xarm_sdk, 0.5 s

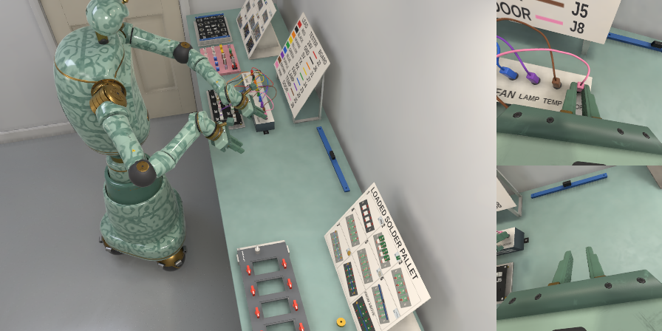R 506 -328 165, 67 -1 -74, 0 -100 2, 26. L 651 -58 74, 71 2 -70, 1 -100 -2, 11. Base. Camera 373 -1626 1448, 8 68 -73, 98 -17 -5
right.set_servo_cartesian([506.3, -328.5, 165.1, 178.8, -42.1, 1.1])
right.set_gripper_position(201)
left.set_servo_cartesian([651.4, -57.7, 74.2, -178.4, -45.6, -0.6])
left.set_gripper_position(85)
base.move(0.0, 0.0, 0.0)

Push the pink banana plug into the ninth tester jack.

right.set_servo_cartesian([507.6, -328.8, 164.3, 178.8, -42.0, 1.1])
left.set_servo_cartesian([651.9, -57.8, 59.8, -178.6, -45.2, -0.4])
left.set_gripper_position(0)
base.move(0.0, 0.1, 0.0)
